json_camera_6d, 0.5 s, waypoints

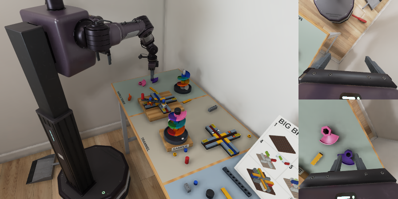R 24 -180 1514, 2 80 59, 11 -59 80, 40. L -341 -290 1531, 2 81 59, -81 -33 48, 110. Base. Camera 797, -2 -81 -59
{"right": {"position": [0.024, -0.180, 1.514], "rotation": [-0.993, -0.052, 0.104, 0.115, -0.592, 0.798], "gripper": 0.040}, "left": {"position": [-0.341, -0.290, 1.531], "rotation": [-0.581, 0.490, -0.650, -0.813, -0.330, 0.479], "gripper": 0.110}, "base": [0.000, 0.000, 0.000]}

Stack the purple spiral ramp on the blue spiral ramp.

{"right": {"position": [0.024, -0.162, 1.529], "rotation": [-0.993, -0.052, 0.104, 0.115, -0.591, 0.798], "gripper": 0.040}, "left": {"position": [-0.341, -0.290, 1.531], "rotation": [-0.581, 0.490, -0.649, -0.813, -0.331, 0.479], "gripper": 0.110}, "base": [0.000, 0.000, 0.000]}
